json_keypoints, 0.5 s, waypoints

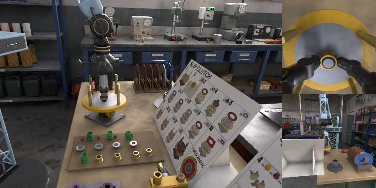R 635 129 953, 0 0 -100, -45 89 0, 27, tips 0 -27 175, 30 94 176, 0 23 178, -30 95 176. Base. Camera 991 -570 1308, -24 88 -41, 96 28 4
{"arm": {"points": [635.0, 128.7, 1072.8, 645.5, 107.7, 952.7, 624.0, 150.0, 952.8], "thumb": [0.0, -27.4, 175.4], "index": [30.3, 94.2, 175.8], "middle": [0.0, 23.3, 177.6], "ring": [-30.3, 94.9, 176.0]}, "base": [0.0, 0.0, 0.000]}

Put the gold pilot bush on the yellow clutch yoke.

{"arm": {"points": [635.2, 128.7, 1085.4, 646.1, 107.3, 965.4, 624.2, 150.5, 965.4], "thumb": [0.0, -28.4, 175.4], "index": [30.3, 94.3, 175.7], "middle": [0.0, 24.4, 177.6], "ring": [-30.3, 94.6, 176.1]}}
